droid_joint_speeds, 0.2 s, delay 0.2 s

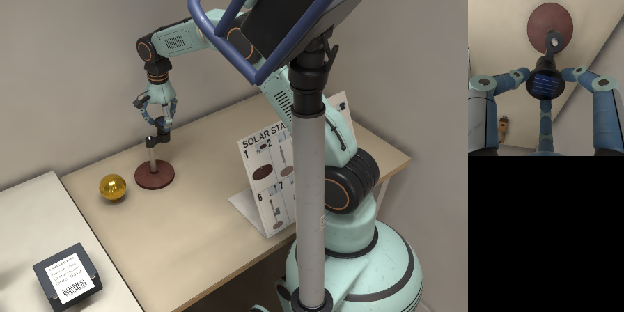R joints -3 31 78 0 61 25, 557 32 197, 1 1 -100, 93 -37 0, 49, tips 0 -33 146, 27 16 145, -29 16 146. Torso joints 220. Base. Camera -309 697 1020, 49 -56 -67, -75 -66 2

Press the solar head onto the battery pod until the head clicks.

[-0.01, 0.01, 0.01, 0.00, -0.03, 0.01, 0.76, 0.000, 0.000, 0.000, 0.000, 0.000, 0.000, 0.000, 0.000, 0.000, 0.000, 0.000, 0.000, 0.00]
